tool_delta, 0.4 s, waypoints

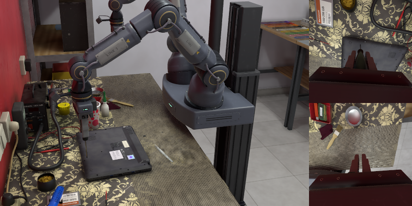R -186 514 1836, 0 100 0, -24 0 97, 8. L -233 599 1102, 0 100 0, -37 0 93, 26. Base. Camera 747, 0 41 91, 100 -1 0

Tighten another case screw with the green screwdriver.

R500500500500500500501 L493472499500500396474 B500500500
